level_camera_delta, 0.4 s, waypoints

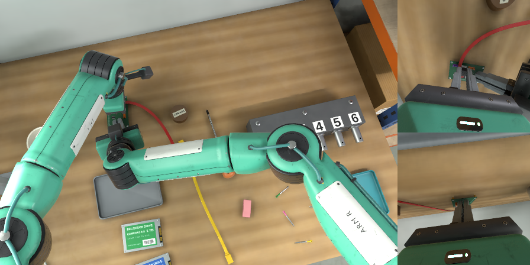R -220 876 271, -25 65 71, -94 0 -33, 3. L -211 858 322, -2 100 0, 13 0 -99, 13. Camera 898, 0 96 27, 100 0 0

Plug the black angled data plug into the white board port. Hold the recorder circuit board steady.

R500506500499500499504 L501500501499501507487
